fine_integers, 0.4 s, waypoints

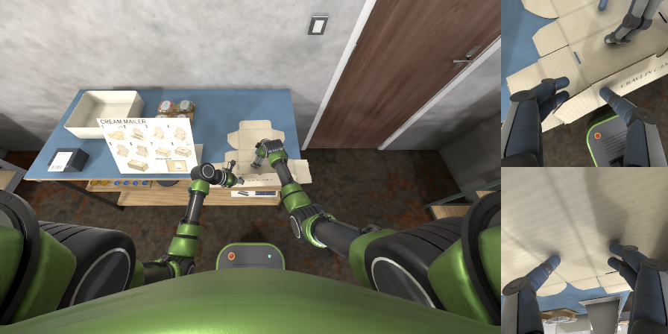R 611 -27 822, 2 37 -93, -98 18 5, 71, tips 0 -45 146, 12 44 147, -12 42 147. L 487 80 864, 51 -18 -84, -46 -88 -9, 44, tips 0 31 146, 12 -30 147, -12 -30 146. Base. Head 0 62. Camera 91 0 1696, 47 0 -88, 0 -100 0
61087,-2692,82215,-18204,21974,4036,7084,0,-4480,14563,1151,4394,14665,-1152,4234,14662,48706,8048,86415,28728,-7413,8701,4408,0,3113,14557,1152,-3016,14657,-1151,-2994,14641,0,0,0,5,10809

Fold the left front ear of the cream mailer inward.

60687,-2682,80715,-18263,22137,4340,6768,0,-4582,14564,1151,3542,14700,-1152,4238,14665,50540,7415,86834,28327,-13056,9949,4322,0,3116,14551,1152,-3017,14647,-1152,-2948,14640,5,0,0,2,10809
